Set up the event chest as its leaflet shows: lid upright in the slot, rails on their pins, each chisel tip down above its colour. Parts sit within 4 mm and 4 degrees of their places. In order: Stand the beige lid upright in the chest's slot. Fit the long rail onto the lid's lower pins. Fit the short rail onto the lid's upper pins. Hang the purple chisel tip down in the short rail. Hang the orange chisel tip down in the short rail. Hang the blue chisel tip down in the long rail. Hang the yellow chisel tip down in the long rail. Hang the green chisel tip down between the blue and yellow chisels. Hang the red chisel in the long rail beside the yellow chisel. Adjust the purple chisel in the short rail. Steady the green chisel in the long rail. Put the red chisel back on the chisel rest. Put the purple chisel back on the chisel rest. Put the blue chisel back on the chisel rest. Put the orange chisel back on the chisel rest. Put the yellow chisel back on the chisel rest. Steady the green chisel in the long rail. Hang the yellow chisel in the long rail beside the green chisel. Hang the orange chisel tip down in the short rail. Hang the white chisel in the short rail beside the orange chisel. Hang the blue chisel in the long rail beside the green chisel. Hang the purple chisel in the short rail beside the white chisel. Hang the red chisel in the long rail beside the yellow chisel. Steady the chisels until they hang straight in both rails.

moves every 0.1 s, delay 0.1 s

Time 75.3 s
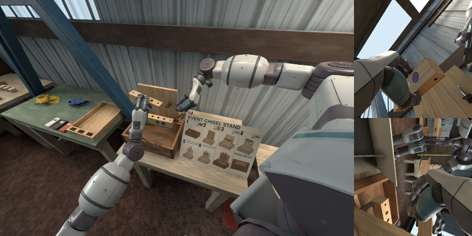C543 R505605386424564509497510401018t521539653i530577655m506577654e629547342 L460597384503498600495600502050t522477653i530407654m506406654e402643232 E468544

R517502523485523494500 L516500531499491496500e537504531
R515503523485523494500 L512501525499495498500e524500524
R514505524485523495500 L507502517499498499500e514498516
R514506525485524495500 L505501511
R514509526485524495500
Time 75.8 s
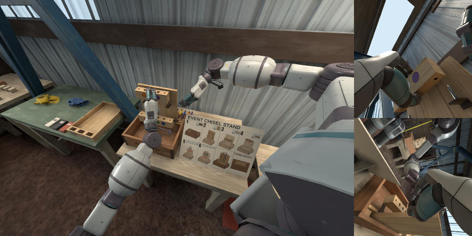C543 R514606398437575518458486410018t521539653i530577655m506577654e633546338 L466597399488500599502600501050t522477653i529407655m506406654e419645246 E468544

R514511526485523495500
R513512527485523496500 L501499500
R513514528485523496500
R513518529485524497500
R513521529485524497500
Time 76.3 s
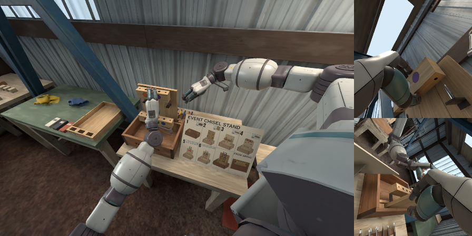C543 R521612412451585518425470441018t521539653i530577655m506577654e633547338 L467597400488500599502600500050t522477653i529407655m506406654e420645247 E468544

R513524529486525498500 Lt501480497i500513498m500507499
R512526529487525498500
R512529530488526499500 Lt501480496
R511531531489526499500 Li500512498m500506499
R511536531491526499500 Lt501480497
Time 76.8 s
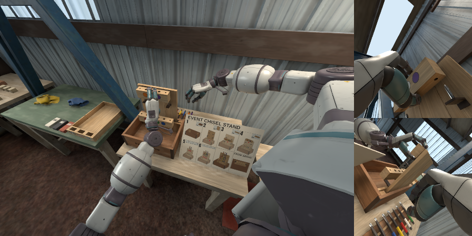C543 R528625427462591514408463488018t521539653i530577655m506577654e632550340 L467597400488500599502600500050t522478653i530407655m506407654e420645247 E468544

R510538530492527499500 Lt501481497
R510537528494525499500
R508532524495522499500e493504506
R506525518497517499500e493502506
R504517512499512499500 Li500511498m500505498
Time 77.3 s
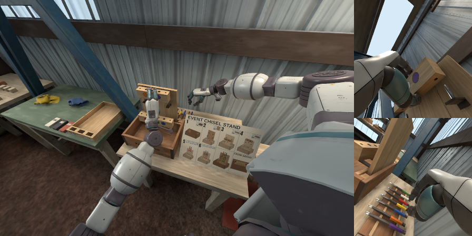C543 R534643442469594514412466534018t521539653i530577655m506577654e628553342 L467597400488500599502600500051t522478653i530407655m506407655e420645247 E468544

R501508506 Lt501481497
R500504501
Lt501480496
R500499500500501500500
hold
